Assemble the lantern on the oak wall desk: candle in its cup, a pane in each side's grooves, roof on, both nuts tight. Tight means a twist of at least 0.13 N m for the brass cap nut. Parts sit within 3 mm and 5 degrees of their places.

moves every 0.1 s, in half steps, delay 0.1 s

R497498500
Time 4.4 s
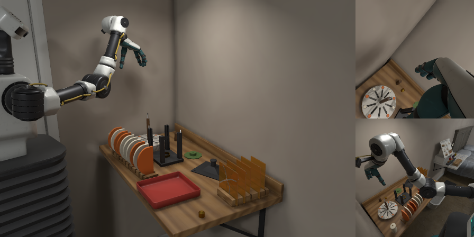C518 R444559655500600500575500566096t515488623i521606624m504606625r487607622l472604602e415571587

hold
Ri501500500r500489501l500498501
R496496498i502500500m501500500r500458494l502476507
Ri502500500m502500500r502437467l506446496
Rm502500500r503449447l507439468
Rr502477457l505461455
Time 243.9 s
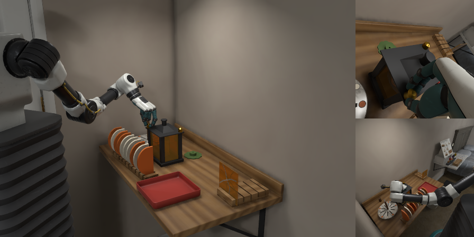C518 R465625622500600500591500458013t515532624i524559626m506560625r490543556l478542551e405590563

hold
R499496499500508500500t508524490i496485494
R499496499500518500500t508526490i496484494m500490496
R499496499500522500500t508527489m500489495
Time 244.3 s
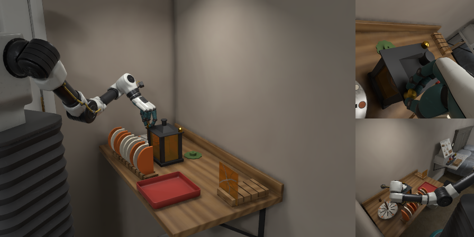C518 R465625622500600500590500455013t515532624i525559626m506560625r490543556l478542551e405590563

R497496497500520500500t508529488i496483493
R497496497500514500500t508528488
hold
Rt507527489
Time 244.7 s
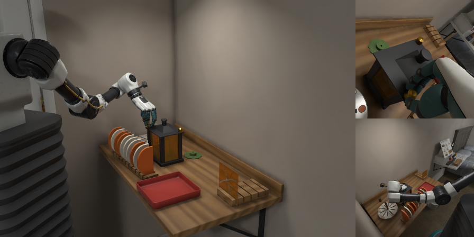C518 R465625622500600500583500444013t516532624i525559626m506560625r490543556l478542551e407586566

hold
hold
R497496497500508500500
R497496497500516500500
R497496497500514500500
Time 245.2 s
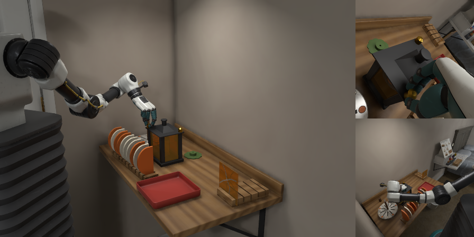C518 R465625622500600500582500442013t516532624i525558626m506561625r490543556l478542551e407586566

Rt507526490i496485494
hold
Rt500524490
Rt495520492
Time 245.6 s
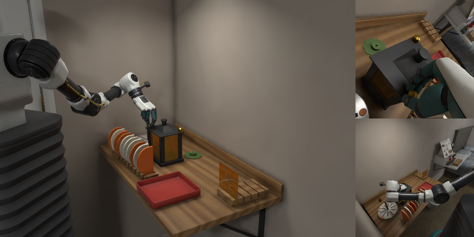C518 R466625623500600500578500437002t527540622i524556625m506560625r490543556l478542551e408584567

Rt491512495i498489496m500490495
Rt491509497
R489496500499494501500t492506498i499491497m499493497
R489494500499482501500t490496502i499499499m499499499r500498503l501498502
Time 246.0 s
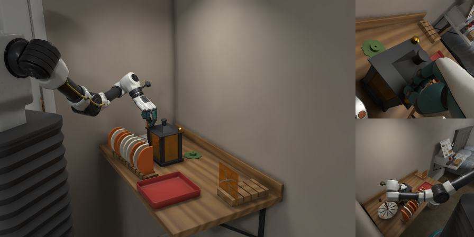C518 R467625622501600500578500437000t528547619i523555625m507557624r490543556l478542551e408584567

R489492500500464503500t489484504i500508500m500506501r500499505l500499504
R487494498501442501500t491480505i501510500m501508501r500498506l500498505
R489498497500428500500t489479505i501509501m501508501
R494500494499420499500t488485502r500500502l500500502
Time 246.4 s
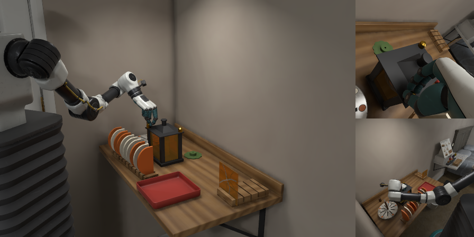C518 R465624623499600500593501463016t521532624i524563625m506564625r490541562l478540556e404592561

R499498499500420500500t493495500m500501500r500500502l500500502
R500498500500424500500t499501500r500500502
R499496501501440499500t502504500r500500502l501500502
R497496500501468499500r500500502
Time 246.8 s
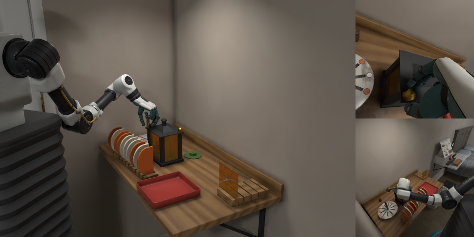C518 R465624622499600499599501512027t513524625i524566626m507567625r490541564l478539558e402599553

Rl501500501
hold
hold
R497502497t500506500i500493500m500495500
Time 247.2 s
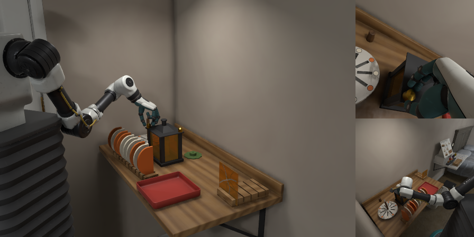C518 R465624622500600500597500526024t515527625i524566626m507566625r490541566l479539559e402601551

R497506497
R497504497500504500500t500506499i499493499m500495500
R497498500500508500500t500501499i499498499m500495500
R497498500500516500500t501514496i498492497m499495498r500500499
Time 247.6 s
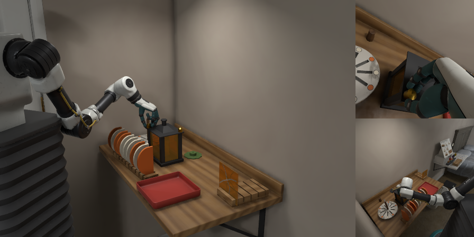C518 R465625622500600500597500524016t515530625i524561626m507562626r490541566l479539559e402601551

R497498500500526500500t503526491i498486495m499490495r500500497l500500498
R496496498500532500500t504528490i498486495m499490494
R499494499499534499500t504525491m500491495r500500497l501500497
R499496499499534499500t505523491m500490495r500500497
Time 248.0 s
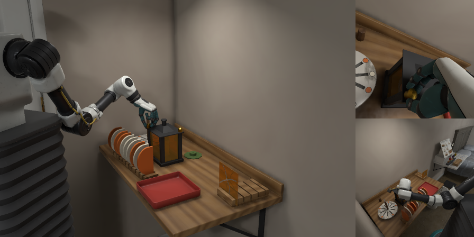C518 R465626622499600500600501508013t513532624i525560625m506561625r490541563l479539558e402599553

R499496499501534499500l501501498
R499494499501532499500t508527490i496486495m499489495r500500497l500500498
R499494499500530500500t509525491i496487496l500500498
R499494499500520500500t510528489i496486495m499487494r500501497l500500498
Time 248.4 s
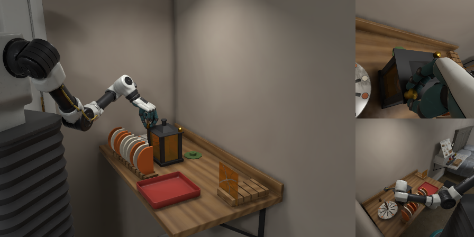C518 R465626622500600500598500482012t510533624i525559625m506561625r490541560l479540555e403595558

Rt512530488i496484494l500501498
R499494499i496484493r500501498l500501498
Rt512528489i496485494r499501498
Rt513527489m500489495l500501499
R499494499500506500500t513525490i497486494m500490495r499501499
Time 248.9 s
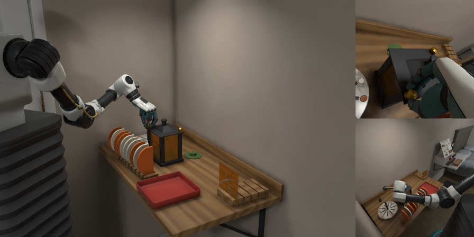C518 R465626622500600500597500476012t510533624i524559626m506560624r490542557l479541552e403594559

R499494499500514500500m500490496r500501499l500501499
R499494499500520500500t513524491
R499494499499520499500t514524491
R499494499499516499500
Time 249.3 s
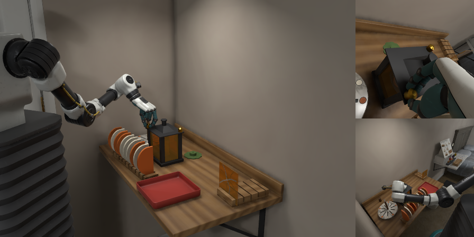C518 R465626622499600500594500467012t510533624i525559626m506561625r490543556l478542551e404593560

hold
R499494499501504499500
Rt515524491
hold
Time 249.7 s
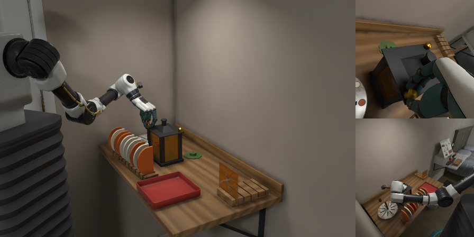C518 R465626622500600500592500462012t512533624i525559626m506560625r490543556l478542551e405591562

R499492499500502500500
R499492499500510500500
R499492499500516500500t504525490
R496492498500514500500t495521492m499490495
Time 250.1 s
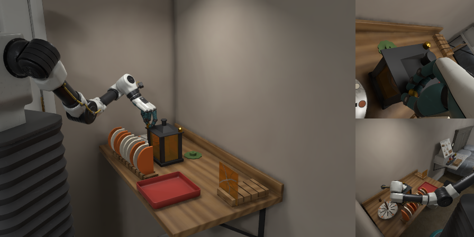C518 R466626622500600500591500458004t528539623i524557625m506559625r490543556l478542551e405591562

R492492497t489513495i498489496
hold
Rt490508497m500493497
Rt490507497
Rt489504499i498491497m500494498
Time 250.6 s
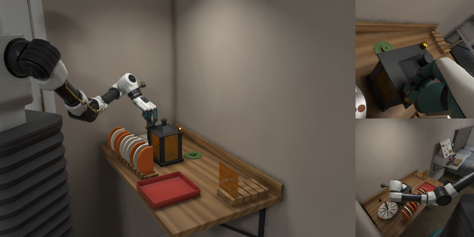C518 R466625622501600500589499453000t528549619i524556625m506557624r490543556l478542551e406589563

Rt489502499i498492497m500495498
R487498498499494501500t490500501i498493498m500496499r500500501l500500501
R487494498499482501500t489491503i499500499m501501500r500499504l500500503
R487494498500462503500t488482505i500507500m501507501r500498508l500499505
R489498497500436503500t488480504i501510500m500508500r500498505l501498504
R492502494499418501500t489480504i500508501m500507501l500499503
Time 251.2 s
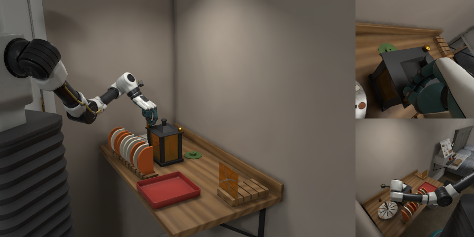C518 R466624623500600500596500471007t524539623i524560625m506562625r490541561l478541555e403594559

R494502494500412500500t490487501m500504500r500500502
R499500499501430499500t495495500m500501500r500500502l500500502
R499498499501464499500t499501500r500500502
Rt502503500m500499500r500500502
